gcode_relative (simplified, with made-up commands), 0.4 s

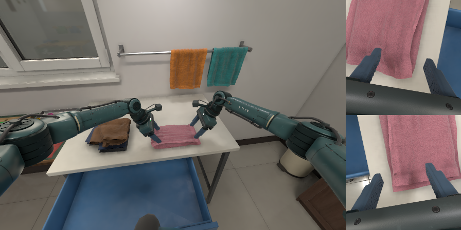R 595 -199 865, 10 46 -88, 99 0 11, 71. L 597 -15 861, 9 -45 -89, -99 1 -10, 71. Base. Camera 115 -13 1337, 79 -12 -60, -15 -99 0

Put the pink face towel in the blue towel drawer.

T1 G91 G1 X0.3 Y1.5 Z-3.3 A0.0 B0.0 C0.0 S71.3
T2 G91 G1 X-0.5 Y-0.9 Z-3.3
M100 (base) 0.3 0.0 0.0
